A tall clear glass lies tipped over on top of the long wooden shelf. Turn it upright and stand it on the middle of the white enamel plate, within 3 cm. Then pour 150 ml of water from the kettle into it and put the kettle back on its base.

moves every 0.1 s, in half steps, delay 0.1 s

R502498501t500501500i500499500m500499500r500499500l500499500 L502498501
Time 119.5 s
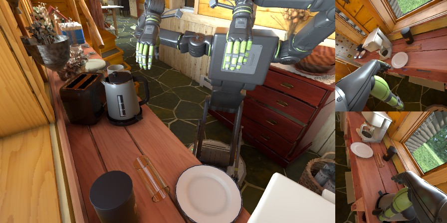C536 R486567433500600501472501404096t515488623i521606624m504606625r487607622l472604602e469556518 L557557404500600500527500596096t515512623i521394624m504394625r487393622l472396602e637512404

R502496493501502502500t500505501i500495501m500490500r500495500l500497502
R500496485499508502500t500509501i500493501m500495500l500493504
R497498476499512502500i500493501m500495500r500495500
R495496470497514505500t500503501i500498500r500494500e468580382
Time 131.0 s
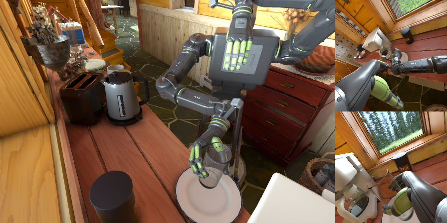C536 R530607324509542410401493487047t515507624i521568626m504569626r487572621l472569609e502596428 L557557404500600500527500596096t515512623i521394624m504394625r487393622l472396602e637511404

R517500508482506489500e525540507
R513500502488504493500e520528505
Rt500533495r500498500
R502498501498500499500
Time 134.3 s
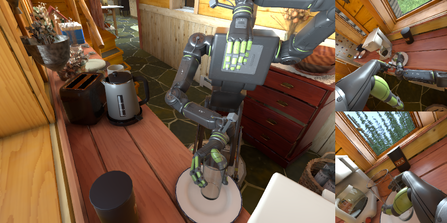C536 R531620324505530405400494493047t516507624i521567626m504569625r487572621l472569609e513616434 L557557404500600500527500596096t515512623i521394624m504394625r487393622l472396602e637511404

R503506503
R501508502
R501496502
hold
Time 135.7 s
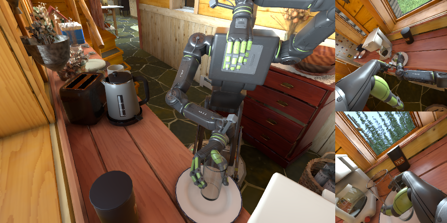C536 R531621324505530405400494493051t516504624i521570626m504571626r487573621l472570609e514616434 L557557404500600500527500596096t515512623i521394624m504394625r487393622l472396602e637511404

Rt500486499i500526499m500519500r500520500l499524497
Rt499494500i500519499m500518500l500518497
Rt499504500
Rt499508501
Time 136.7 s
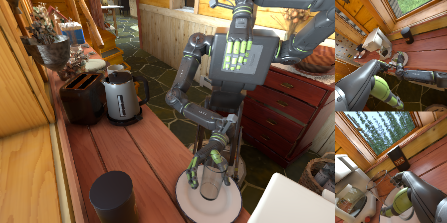C536 R531621324505530405400494493080t515499624i521594625m504594626r487594621l472595607e514616434 L557557404500600500527500596096t515512623i521394624m504394625r487393622l472396602e637511404

R501498531500502500500t500489499i500509500m500512500r500510500l500508496
R499498548
R499496563498504501500i500506499r500506500l500507496
R502496585496512501500r500504500l500503498e481524537
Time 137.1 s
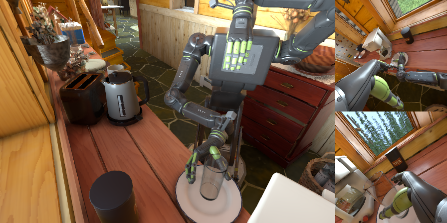C536 R531621330504531405400494494096t515490624i521602625m504604626r487603622l472601604e511618438 L557557403500600500527500596096t515512623i521394624m504394625r487393622l472396602e637511404

R505494603492522502500t500499500
R512490605489534505500i500501500e536548537
R516488597487544506500e574560533
R509490589485550506500e582550524
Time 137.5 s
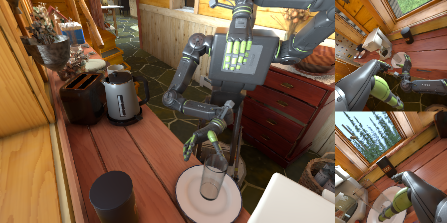C536 R531620350489526404401492509096t515488623i521606624m504606626r487607621l473602604e512626446 L557557404500600500527500596096t515512623i521394624m504394625r487393622l472396602e637511404

R496490587486554508500e576542524
R468488592484552511500e563542544
R444490600484548511500e551546568
R432484609486546508500e550542579
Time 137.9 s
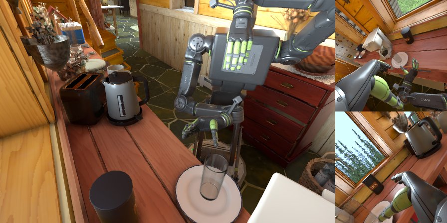C536 R529617369454515412411489544096t515488623i521605625m504606626r487607622l473602604e527636454 L557557403500600500527500596096t515512623i521394624m504394625r487393622l472396602e637511404

R431478614486548508500e551536577
R433474615486548510500e538524566
R435474615489548512500e522516556
R435472615491548511500e514512548
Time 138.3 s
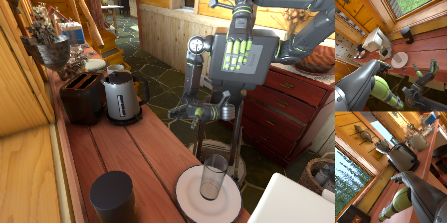C536 R514613393428504431431489572096t515488623i521605625m504606626r487607622l473602604e535644470 L557557404500600500527500596096t515512623i521394624m504394625r487393622l472396602e637511404

R438472616491548511500e515510546
R440470615491548513500e499506540
R441470611491548513500e498504536
R449474596493542512500e506502529
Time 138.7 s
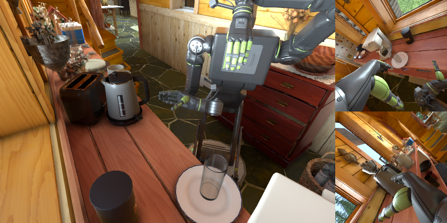C536 R499607419409494459460490591096t515488623i521605625m504606626r487607622l473602604e537646480 L557557403500600500527500596096t515512623i521394624m504394625r487393622l472396602e637512404

R458480579495534510500e501502525
R471484556496524507500
R481488537497516505500
R493494519
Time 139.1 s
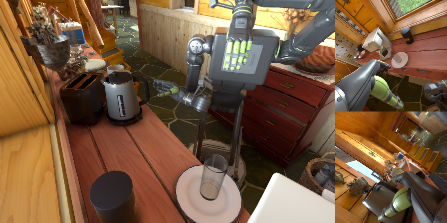C536 R490603436403486483484492598096t515488623i521605625m504606626r487607622l473602604e536646486 L557557404500600500527500596096t515512623i521394624m504394625r487393622l472396602e637512404

hold
hold
R502496501
hold
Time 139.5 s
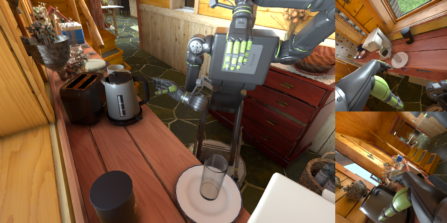C536 R488602439402485486487492599096t515488623i521605625m504606626r487607622l473602604e536646487 L557557404500600500527500596096t515512623i521394624m504394625r487393622l472396602e637511404

Rt518511503i501506497m500503499
Rt548539497i502517492m500515497r500507498l498504498
Rt560569479i504531481m500527492r498520491l495508495
Rt539588459i505533477m500536484r497526486l491513490
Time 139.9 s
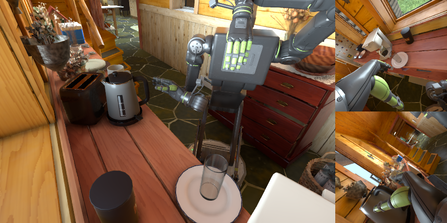C536 R488602439402485486487492599091t548508625i522614621m504615624r487611621l472603603e536646487 L557557404500600500527500596096t515512623i521394624m504394625r487393622l472396602e637511404

Rt497582454i504523480m501530482r496528481l489518483
Rm501517488l492514487
Rt485520489i501503496r498509493l496508492
Rt494505498i499493505m500497502r499501499l498503496
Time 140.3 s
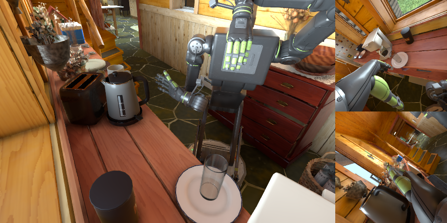C536 R488602439402485486487492599031t562599577i526640601m505650606r483642601l462620589e536646487 L557557404500600500527500596096t515512623i521394624m504394625r487393622l472396602e637511404

Rt501499501i498472512m500479511r501489508
Rt502498501i497453507m500455513r503466514l502483509
Rt499498502i498451495m500444503r504448508l506463509
Rt500498502i499470490m500457494r503452497l507453501
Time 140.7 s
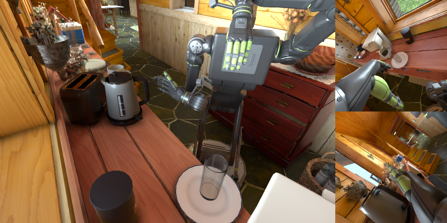C536 R488602439402485486487492599000t562599578i524601614m505617619r485620613l462611596e536646487 L557557404500600500527500596096t515512623i521394624m504394625r487393622l472396602e637511404

Rt503497501m500478492r501471493l504468495
Ri500497498m500493496
Rr500495497l500496497
R501498502l501497497
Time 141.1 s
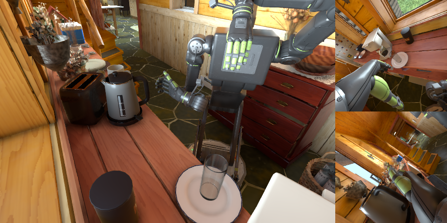C536 R488602439402485486487492599000t564596579i523581605m505584611r486581608l468571594e536646487 L557557404500600500527500596096t515512623i521394624m504394625r487393622l472396602e637511404

R498500509500496500500
R492500517500490500500l500499499
R485500527500482500500
R478498538500476500500
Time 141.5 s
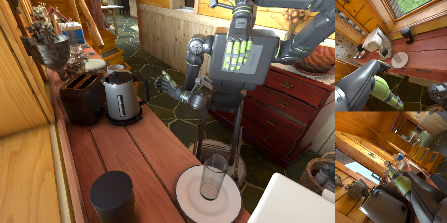C536 R487602441403485481482492598000t565596579i523581605m505584611r487578605l468569591e535646490 L557557403500600500527500596096t515512623i521394624m504394625r487393622l472396602e637511404

R469498538501470502500e480486595
R464498533501466502500e490480601
R459498522500470500500e495478585
R452496508500476500500e494480558
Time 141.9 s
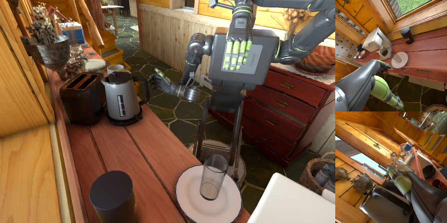C536 R480602447410485460460491591000t565596579i523581605m505584611r487578605l468569591e531643509 L557557404500600500527500596096t515512623i521394624m504394625r487393622l472396602e637512404

R449496490500484500500e483490520
R451498475e473500487
R458498462
R469498457
